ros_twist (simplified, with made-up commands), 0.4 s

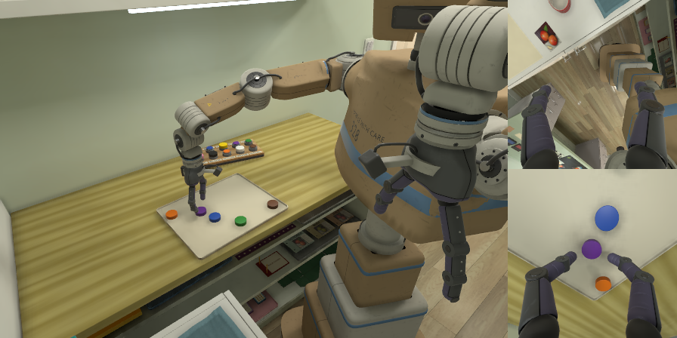R 520 -226 50, 0 0 -100, 35 93 0, 48, tips 0 -33 146, 0 32 147. L 225 343 369, 0 0 -100, 0 -100 0, 126, tips 0 75 146, 0 -74 147. Base. Camera 465 595 661, -13 -84 -52, -98 17 -3

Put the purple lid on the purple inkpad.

right_twist: {linear: {x: 0.001, y: 0.001, z: -0.004}, angular: {x: 0.00, y: 0.00, z: 0.00}}
right_gripper: {position: 0.048}
right_thumb: {thumb_x: 0.000, thumb_y: 0.000, thumb_z: 0.000}
right_index: {index_x: 0.000, index_y: 0.000, index_z: 0.000}
left_twist: {linear: {x: -0.001, y: -0.001, z: 0.000}, angular: {x: 0.00, y: 0.00, z: 0.00}}
left_gripper: {position: 0.126}
left_thumb: {thumb_x: 0.000, thumb_y: 0.000, thumb_z: 0.000}
left_index: {index_x: 0.000, index_y: 0.000, index_z: 0.000}
cmd_vel: {linear: {x: 0.000, y: 0.000}, angular: {z: 0.000}}
